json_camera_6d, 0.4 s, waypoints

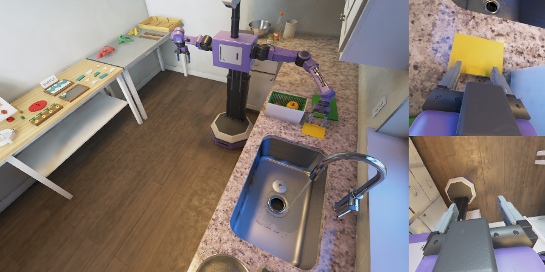R -173 -627 1567, 7 64 76, -88 -32 35, 94. L 769 -86 1305, -25 94 22, -89 -31 34, 70. Base. Camera 1945, -7 -64 -76
{"right": {"position": [-0.173, -0.627, 1.567], "rotation": [-0.468, 0.699, -0.541, -0.881, -0.318, 0.351], "gripper": 0.094}, "left": {"position": [0.769, -0.086, 1.305], "rotation": [-0.390, 0.109, -0.914, -0.887, -0.311, 0.341], "gripper": 0.070}, "base": [0.000, 0.000, 0.000]}

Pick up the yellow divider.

{"right": {"position": [-0.173, -0.627, 1.568], "rotation": [-0.468, 0.699, -0.541, -0.881, -0.318, 0.351], "gripper": 0.094}, "left": {"position": [0.769, -0.083, 1.306], "rotation": [-0.389, 0.109, -0.915, -0.888, -0.309, 0.341], "gripper": 0.030}, "base": [0.000, 0.000, 0.000]}
